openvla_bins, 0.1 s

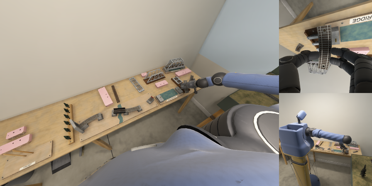R 475 -76 957, -2 0 100, -99 13 -2, 28, tips 0 -27 159, 15 23 160, -15 23 160. Base. Head -21 52. Camera 835, -1 -61 -79

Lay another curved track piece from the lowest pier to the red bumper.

113 134 123 128 126 107 21 128 128 128 128 128 128 128 128 128 128 128 128 128 128
